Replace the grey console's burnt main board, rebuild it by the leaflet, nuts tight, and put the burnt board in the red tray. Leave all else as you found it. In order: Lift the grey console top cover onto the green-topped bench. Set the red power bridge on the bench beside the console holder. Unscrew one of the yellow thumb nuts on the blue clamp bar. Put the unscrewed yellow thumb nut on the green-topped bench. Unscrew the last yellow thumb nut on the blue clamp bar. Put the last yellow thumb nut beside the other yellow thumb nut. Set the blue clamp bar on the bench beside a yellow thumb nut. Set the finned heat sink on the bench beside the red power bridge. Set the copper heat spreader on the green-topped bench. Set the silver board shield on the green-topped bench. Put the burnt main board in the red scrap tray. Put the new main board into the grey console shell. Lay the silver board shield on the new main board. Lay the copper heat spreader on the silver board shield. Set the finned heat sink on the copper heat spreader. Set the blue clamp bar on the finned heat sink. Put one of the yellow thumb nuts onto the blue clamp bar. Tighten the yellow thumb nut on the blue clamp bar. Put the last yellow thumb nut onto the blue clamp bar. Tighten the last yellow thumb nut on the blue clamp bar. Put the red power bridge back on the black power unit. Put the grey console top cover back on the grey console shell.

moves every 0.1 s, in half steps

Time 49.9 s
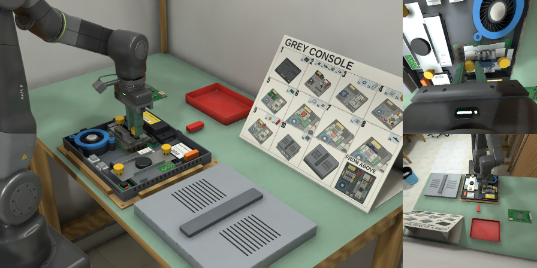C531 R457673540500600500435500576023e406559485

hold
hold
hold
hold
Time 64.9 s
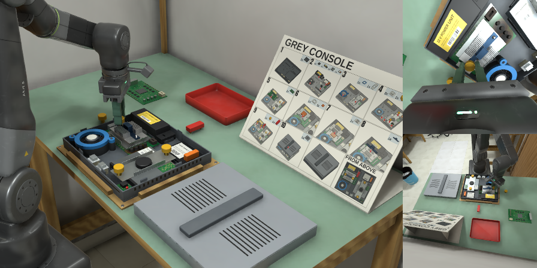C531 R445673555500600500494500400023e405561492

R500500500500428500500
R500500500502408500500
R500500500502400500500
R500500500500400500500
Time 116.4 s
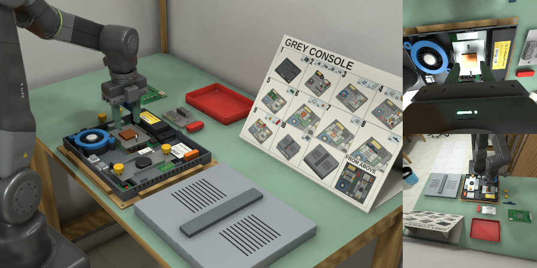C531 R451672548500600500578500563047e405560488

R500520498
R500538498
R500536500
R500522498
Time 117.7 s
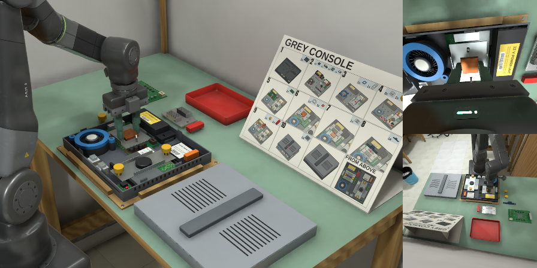C531 R451680547500600500578500563039e407561492

R500500500500500500490
hold
hold
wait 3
R500484498
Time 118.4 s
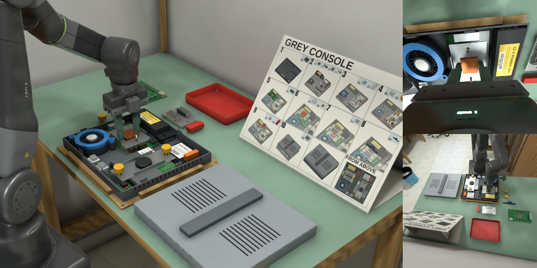C531 R451680548500600500578500563039e408561492

R500466498
R498448498
R496440501
R483444509
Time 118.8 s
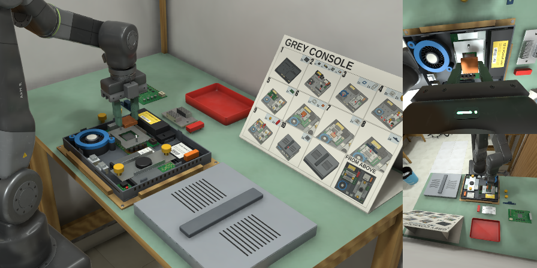C531 R450668548500600500578500563039e405559486

R466458517
R442476531
R423490542
R414498545
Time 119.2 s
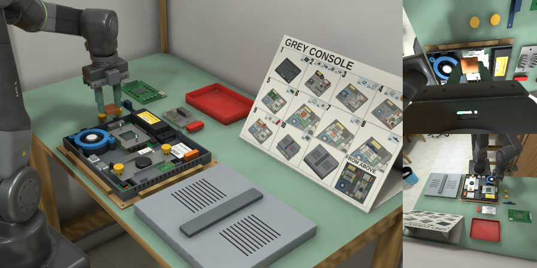C531 R436664556501600500578500563039e401559484

R414500545
R419502542
R431510537
R453530525
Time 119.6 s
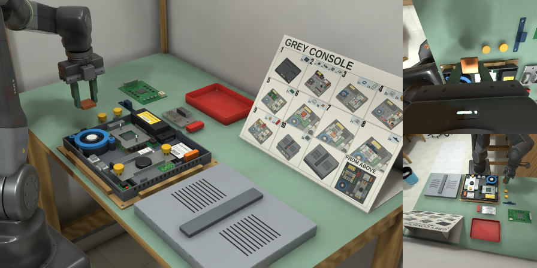C531 R420666564501600500578500563039e398559487

R476548514
R491560505
R498562500
R500552498
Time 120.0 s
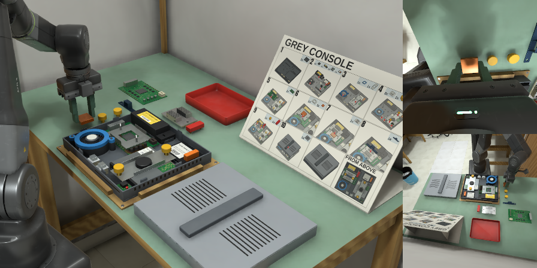C531 R418679566500600500578500563039e397561496

R502538498
R502526498
R500516498
R500506498
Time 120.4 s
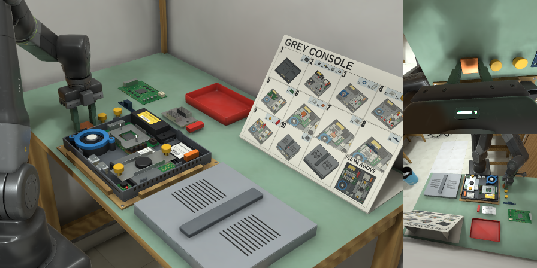C531 R418684566500600500578500563039e398563501

hold
hold
R500500498500500500512
hold
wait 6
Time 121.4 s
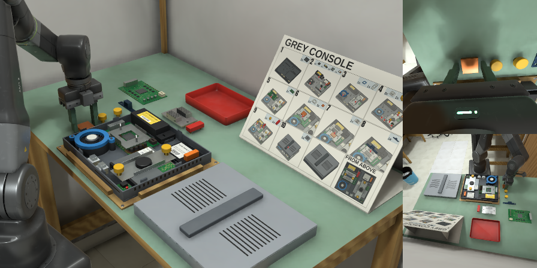C531 R418684566500600500578500563051e398563501

R502488500
R502470500
R500448498
R500430498
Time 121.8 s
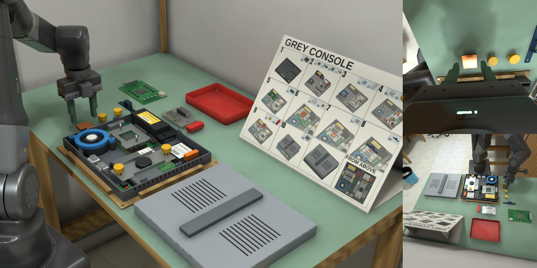C531 R418676566500600500578500563051e397561496

R507428495500500500526
R517438489
R536456481
R562478467
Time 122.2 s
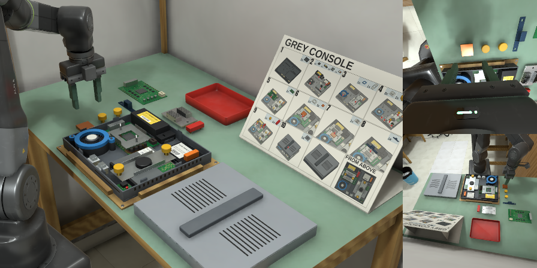C531 R424664562500600500578500563068e398559487

R580494456
R586498453
R586500453
R580502456
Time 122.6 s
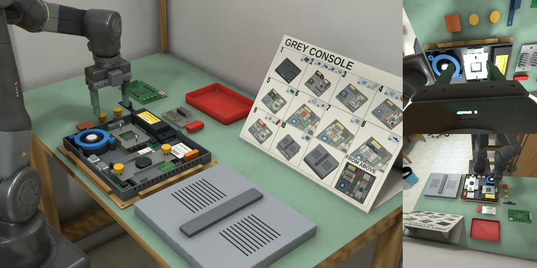C531 R442664552499600500578500563077e401559484

R565512464
R545528475
R524534486
R509528495
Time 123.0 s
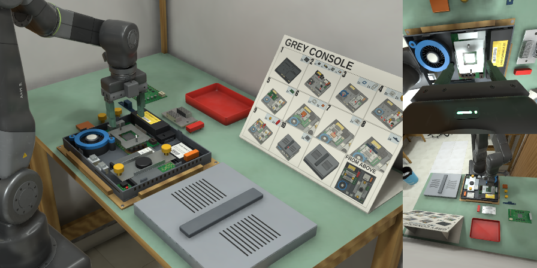C531 R451670548499600500578500563077e405559486

R502516498
hold
hold
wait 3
R500514500
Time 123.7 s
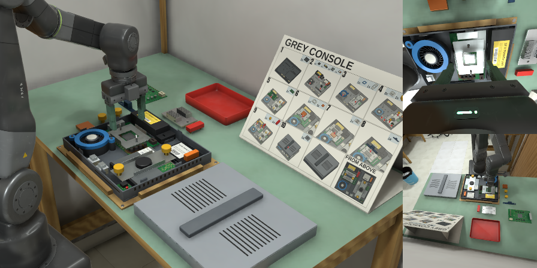C531 R451671548500600500578500563077e405560487

R500528500
R500528500
R500518498500500500507
R500508498
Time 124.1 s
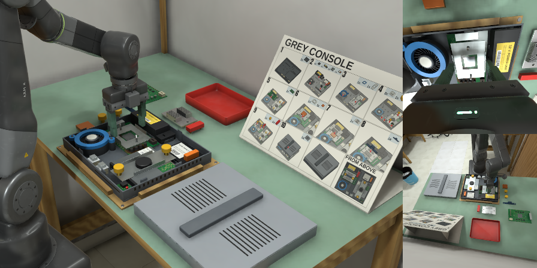C531 R451677548500600500578500563077e407560490

hold
hold
R500500500
R500510500
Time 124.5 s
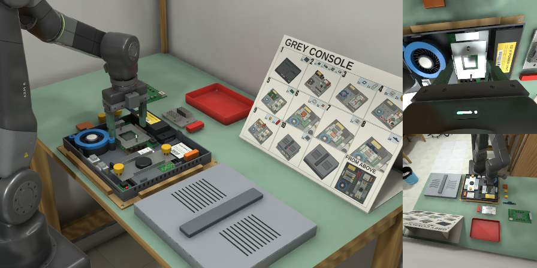C531 R451677547500600500578500563084e407560491

R500520500500500500460
R500516500500500500460
R500506500500500500460
hold
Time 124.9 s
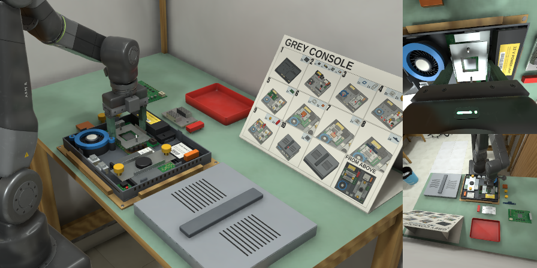C531 R451680548500600500578500563079e407561492

R500500500500500500490
R500500500500500500490
R500500498500500500490
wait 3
R500500500
hold
hold
R500484498
R500464500
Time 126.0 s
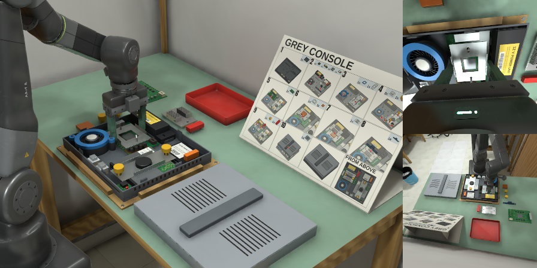C531 R451678548500600500578500563079e407561491

R500446500
R496438503
R483444519
R467462539
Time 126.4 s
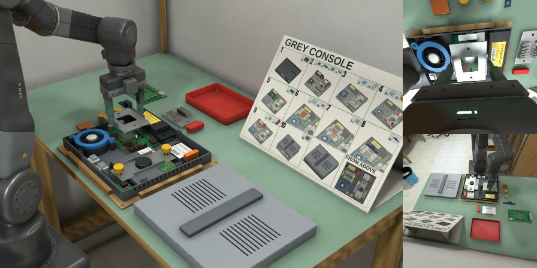C531 R449666550500600500578500563079e404559485

R450482560
R439494576
R433498583
R432500583
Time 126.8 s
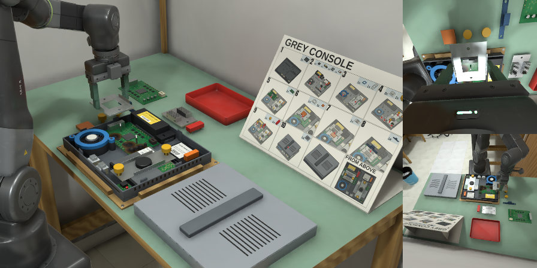C531 R437664565501600499578500563079e402560492

R432500583
R433500583
R437500578
R442504571
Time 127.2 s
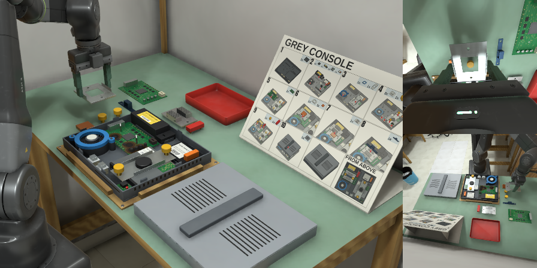C531 R422664584501600499578500563079e399564504

R454520555
R469538537
R486554516
R496562503
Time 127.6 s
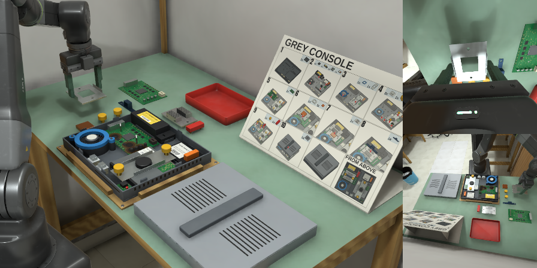C531 R414672593500600499578500563079e397568514

R500556498
R502544498
R501530496
R501518496
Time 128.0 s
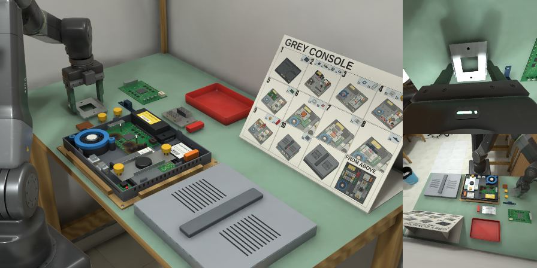C531 R414683593500600500578500563079e397571519

R500506498
hold
hold
R502498498
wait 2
R500498498
R500498498500500500510
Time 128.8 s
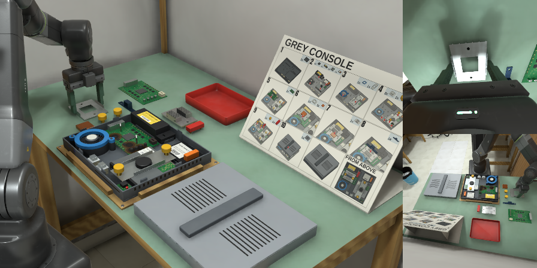C531 R414684593500600500578500563079e397571520

hold
hold
hold
R500492498
